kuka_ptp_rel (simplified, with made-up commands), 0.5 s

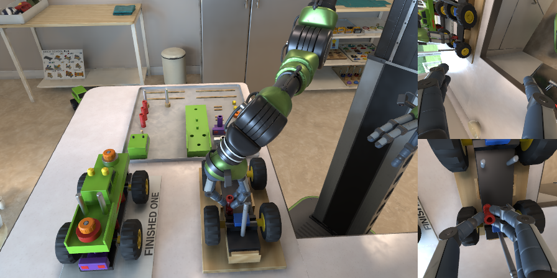R joints -22 30 62 -31 -75 -119, 645 -38 1017, -8 4 -100, -81 58 8, 6, tips 0 -12 145, 12 12 147, -12 11 146. L joints -21 -40 145 0 -100 1, 298 141 1100, 65 -24 -72, -68 25 -69, 126, tips 0 75 145, 12 -74 147, -12 -74 147. Torso joints 831. Base. Camera 965 287 1567, -49 -61 -63, -78 63 0

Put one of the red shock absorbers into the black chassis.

R: PTP_REL {A1 -0.06, A2 -0.13, A3 0.68, A4 0.05, A5 -0.49, A6 -0.24}
R: GRIP(17.4)
R: SET_thumb({thumb_x 0.0, thumb_y -13.0, thumb_z 2.7})
R: SET_index({index_x 0.0, index_y 12.2, index_z 2.4})
R: SET_middle({middle_x 0.0, middle_y 11.6, middle_z 2.2})
